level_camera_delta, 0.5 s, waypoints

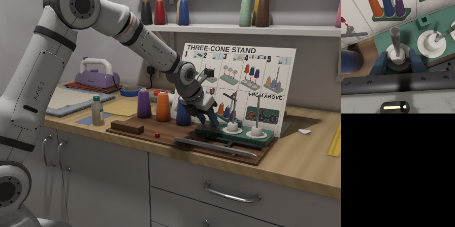R 123 371 1058, 43 82 39, 67 0 -74, 47. Camera 421, 0 31 95, 100 1 0

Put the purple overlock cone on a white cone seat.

R473473483499500500516
